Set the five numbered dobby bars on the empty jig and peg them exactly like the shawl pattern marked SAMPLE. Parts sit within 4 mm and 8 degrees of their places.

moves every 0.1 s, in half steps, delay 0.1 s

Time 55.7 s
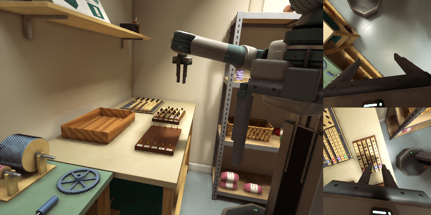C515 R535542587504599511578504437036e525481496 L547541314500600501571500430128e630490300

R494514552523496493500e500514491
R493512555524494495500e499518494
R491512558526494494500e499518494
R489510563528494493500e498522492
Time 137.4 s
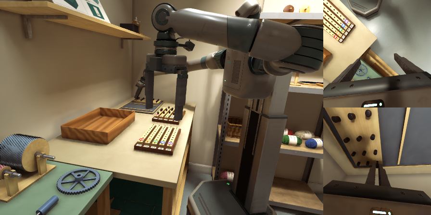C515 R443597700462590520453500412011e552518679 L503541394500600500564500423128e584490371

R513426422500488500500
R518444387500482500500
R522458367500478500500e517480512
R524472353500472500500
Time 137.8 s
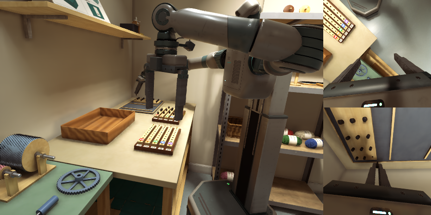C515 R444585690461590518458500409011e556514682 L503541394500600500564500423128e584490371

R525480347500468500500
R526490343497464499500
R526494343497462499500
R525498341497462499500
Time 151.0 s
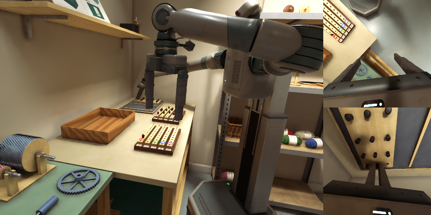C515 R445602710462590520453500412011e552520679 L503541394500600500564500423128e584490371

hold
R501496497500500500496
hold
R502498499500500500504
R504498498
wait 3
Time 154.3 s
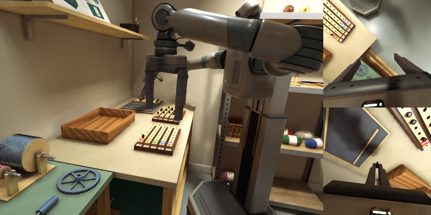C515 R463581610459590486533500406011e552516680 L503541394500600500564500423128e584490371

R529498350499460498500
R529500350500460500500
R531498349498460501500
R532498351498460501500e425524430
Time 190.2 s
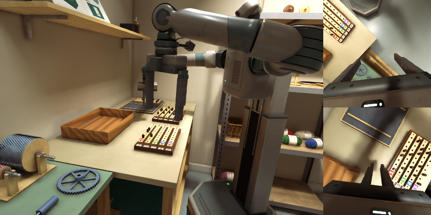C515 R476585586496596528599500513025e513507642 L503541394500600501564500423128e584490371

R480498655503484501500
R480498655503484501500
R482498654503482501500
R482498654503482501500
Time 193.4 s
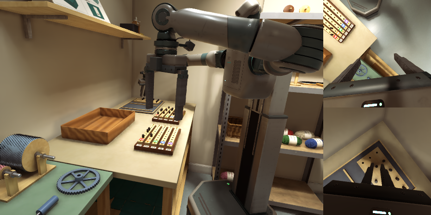C515 R458594708482594529585500553025e552505681 L503541394500600500564500423128e584490371

R502514499
R502532499
R502544499
R502544499
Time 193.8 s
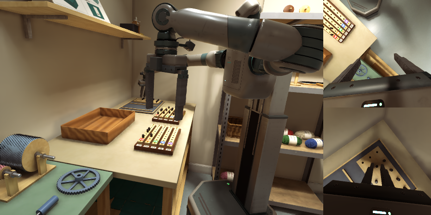C515 R458597707482594529585500553025e551506681 L503541394500600500564500423128e584490371

R502530499
hold
hold
R502498499500500500483
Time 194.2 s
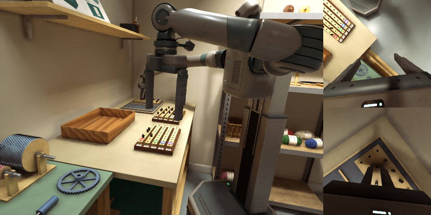C515 R458602708482594529585500553025e550509680 L503541394500600500564500423128e584490371

hold
hold
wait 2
R502496499501500502496
hold
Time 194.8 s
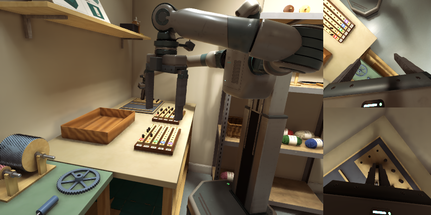C515 R458602708482594529585500553011e550509679 L503541394500600500564500423128e584490371

hold
hold
R502474499
R504450498
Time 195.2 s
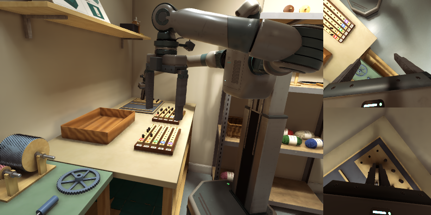C515 R458602708481594529585500553011e550509680 L503541394500600500564500423128e584490371

R504424494
R506412484500502500500
R509416455500504500500
R515428421499506498500e511472508
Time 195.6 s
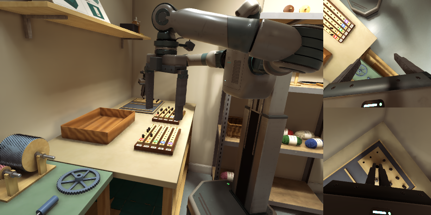C515 R458591706481594529585501553011e553505682 L503541394500600500564500423128e584490371

R520444390500508500500e507476505
R524458368499510498500
R527472355499512498500
R528480353499514498500
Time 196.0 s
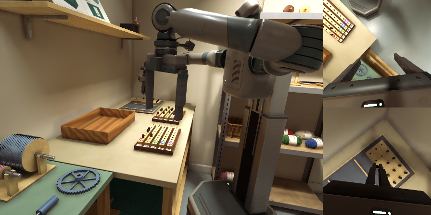C515 R461583689483594530587500549011e555501683 L503541394500600500564500423128e584490371

R528488348500516500500
R528494348500518500500
R530498347499518498500e447498470
R529498350499518498500
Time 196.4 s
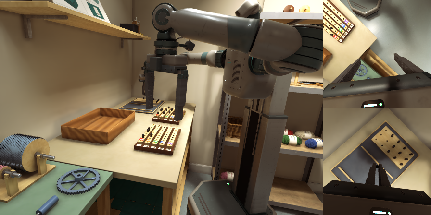C515 R465581666485594532591501541011e552501681 L503541394500600500564500423128e584490371

R528498348499518498500
R528498348499518498500
R530500347500518500500
R531500349500518500500
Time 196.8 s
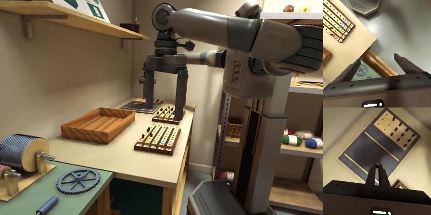C515 R470581642489594533595500532011e542501675 L503541394500600500564500423128e584490371

R531500349500518500500e419508430
R529498350499518498500e414504420
R529498350499518498500
R529498350499518498500
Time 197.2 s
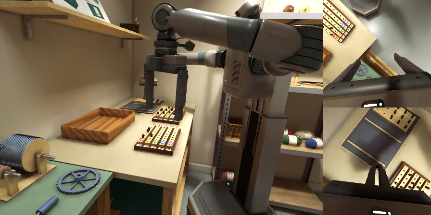C515 R474581618492594534597500522011e530503665 L503541394500600500564500423128e584490371

R529498350500518500500
R529498350498518501500
R531500349498518501500
R529498350498518501500e429510377
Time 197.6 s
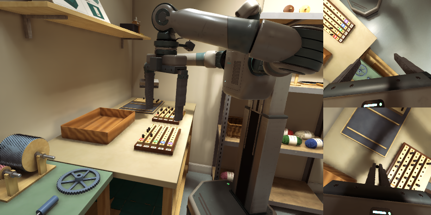C515 R479581594495594534599500513011e517505650 L503541394500600500564500423128e584490371

R529498350499518498500e430486367
R529498350499518498500e437480366
R529498350500518500500e444484363
R529500350498518501500e452482361
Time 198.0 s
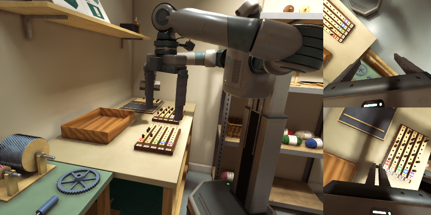C515 R483581569499594535600500503011e507504630 L503541394500600500564500423128e584489371

R529498350498518501500e460480359
R529498350498520501500
R530500352500520500500
R529502350498520501500
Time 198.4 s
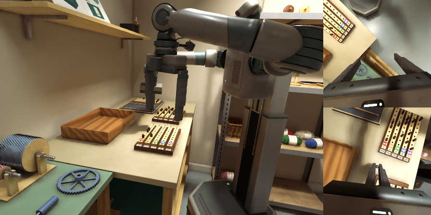C515 R488581545503594535600500492011e500501607 L503541394500600501564500423128e584490371

R528510353498518501500
R528518353498516501500
R527530360498512501500e509528360
R526536367498510501500
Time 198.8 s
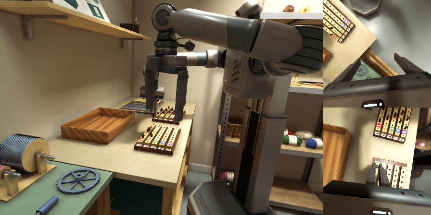C515 R492583521506594534598500482011e498505585 L503541394500600501564500423128e584490371

R522534391498508501500
R518526418
R509516451
R506508477
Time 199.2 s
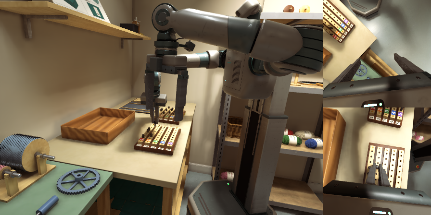C515 R495588504508594534598500478011e501509566 L503541394500600501564500423128e584490371

hold
hold
hold
hold
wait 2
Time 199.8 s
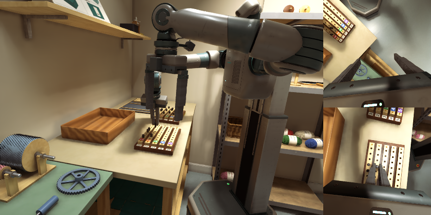C515 R496589502508594533598500478011e502510563 L503541394500600501564500423128e584490371

R501498506
hold
hold
hold
hold
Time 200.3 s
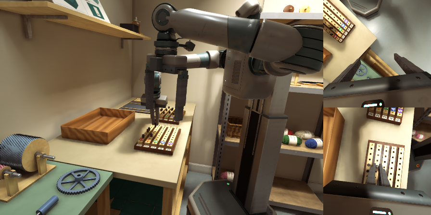C515 R496589502508594533598500478011e502510563 L503541394500600501564500423128e584490371

R502508504
R502516504
R502522504
R501524502
R501526502
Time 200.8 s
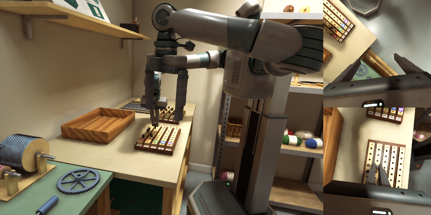C515 R496592503508594533598500478011e502511563 L503541394500600501564500423128e584490371

R501528502
R502528504
R504524503
R504516503
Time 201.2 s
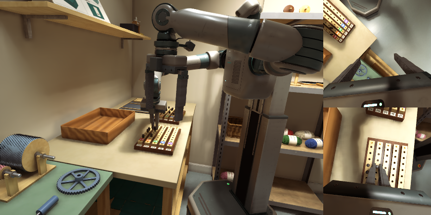C515 R496596503508594534598500478011e502514563 L503541394500600501564500423128e584490371

R503508501
hold
R501500502
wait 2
R501500502500500500514
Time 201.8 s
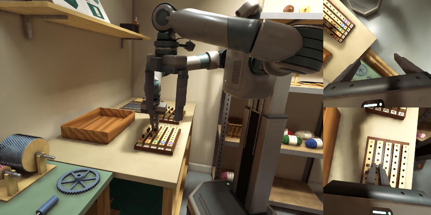C515 R496598503508594533598500478011e503516562 L503541394500600501564500423128e584490371

hold
hold
hold
R502486504
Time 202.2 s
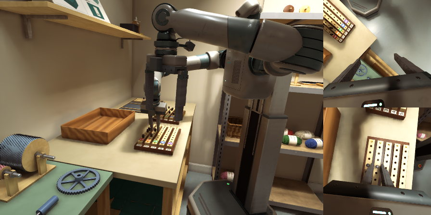C515 R496598503508594534598500478025e503516562 L503541394500600501564500423128e584490371

R502464504
R501444511e493464508
R499432525
R494436556500498500500
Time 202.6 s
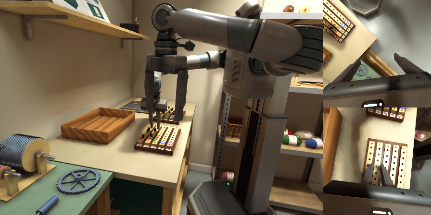C515 R496593503507594533598500478025e502513563 L503541394500600501564500423128e584490371

R488454590500494500500
R483472620500492500500
R481484638500490500500e487478624
R480488646500488500500
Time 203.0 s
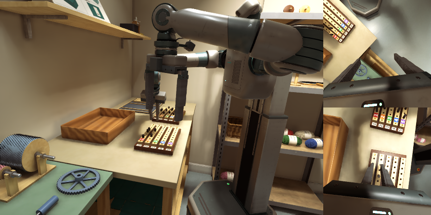C515 R493586517506594533598500481025e499508575 L503541394500600501564500423128e584490371

R481492647502486499500
R481494647502484499500
R481496647502482499500
R480498650500482500500
